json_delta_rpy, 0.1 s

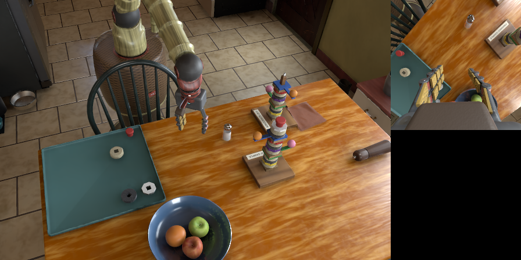R 730 -154 255, -5 10 -99, 87 50 1, 70. Base. Camera 1381 -679 1130, -53 43 -73, 63 78 1

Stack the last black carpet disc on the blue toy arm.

{"arm": {"position": {"x": -3.0, "y": -20.9, "z": -10.8}, "rotation": {"roll": 0.4, "pitch": 0.3, "yaw": -2.4}}}
